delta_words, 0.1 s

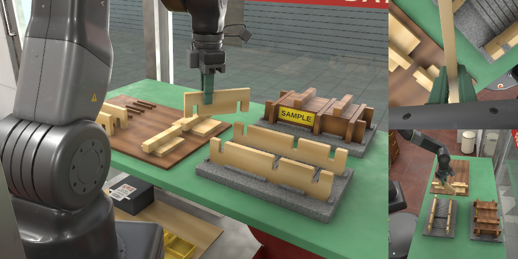R 31 280 783, 0 100 0, 28 0 -96, 11. Base. Camera 431, 0 42 91, 100 -1 0

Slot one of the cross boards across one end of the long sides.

R right 42 near 34 ccw 8 close 11
